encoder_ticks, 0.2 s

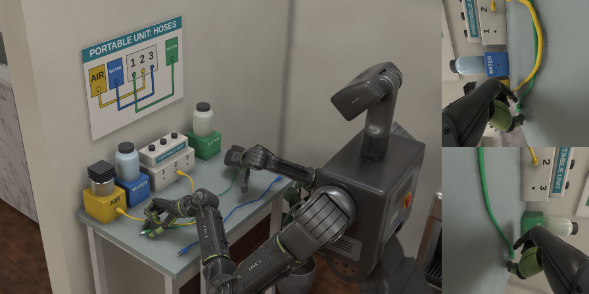R joints 30 17 -33 97 -22 -84 0, 574 -258 864, 18 -73 -66, 98 21 3, 16, tips 15 25 124, 15 69 126, 7 43 74, -10 40 66, -21 39 60. L joints 32 21 -39 98 -12 -74 -5, 591 206 864, 38 65 -66, -87 49 -3, 16, tips 15 -25 124, 15 -69 125, 7 -43 74, -10 -40 66, -21 -39 59. Torso joints 409. Base. Camera -345 1144 1935, 50 -70 -51, -81 -59 1
2386,2245,1673,3147,1796,1096,2047,16,15,25,124,15,69,126,7,43,74,-10,40,66,-21,39,60,2411,2286,1600,3167,1909,1201,1992,16,15,-25,124,15,-69,125,7,-43,74,-10,-40,66,-21,-39,59,409,0,0,2048

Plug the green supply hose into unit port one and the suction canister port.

2384,2244,1671,3140,1793,1103,2052,16,15,25,124,16,68,126,6,44,74,-10,40,66,-22,40,59,2409,2284,1599,3159,1905,1206,1996,16,14,-25,124,15,-69,125,7,-43,74,-10,-41,66,-21,-39,59,409,0,0,2048
